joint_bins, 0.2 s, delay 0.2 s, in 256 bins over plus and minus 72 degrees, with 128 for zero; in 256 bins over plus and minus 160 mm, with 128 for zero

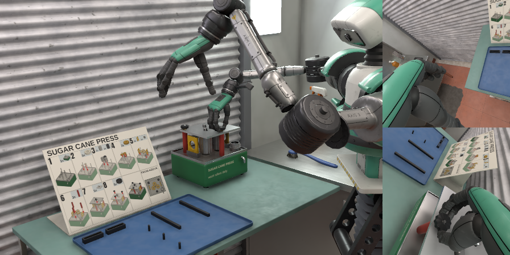R joints 69 85 -75 73 121 -64 -62, 442 -532 229, -1 -1 -100, 76 65 -2, 23, tips 12 28 124, 25 66 126, 6 65 125, -9 40 62, -21 40 56. L joints 88 41 -44 95 62 -109 38, 504 206 526, 0 0 -100, -100 0 0, 96, tips 15 12 123, 21 -106 124, 4 -106 125, -13 -107 122, -28 -104 102. Torso joints 447. Base. Camera 404 1315 739, 8 -96 -26, -100 -8 -4

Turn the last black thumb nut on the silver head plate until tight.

124 132 130 142 95 135 184 22 129 128 128 128 128 128 128 128 128 128 128 127 128 128 127 128 128 128 128 128 128 128 255 128 128 128 128 128 128 128 128 128 128 128 128 128 128 128 128 128 128 128
